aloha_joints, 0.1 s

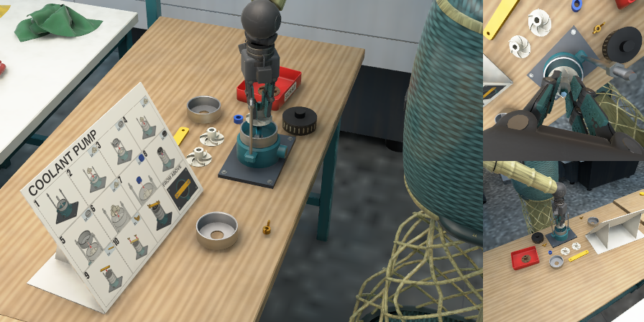R joints 126 29 48 129 -76 -55 -37, 543 -63 157, 0 -1 -100, -86 -50 0, 20. Torso joints 656. Camera 122 1357 1131, 25 -75 -61, -95 -31 0
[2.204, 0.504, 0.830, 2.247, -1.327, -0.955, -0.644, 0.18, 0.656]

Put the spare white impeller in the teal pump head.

[2.164, 0.479, 0.796, 2.243, -1.391, -0.914, -0.607, 0.00, 0.657]
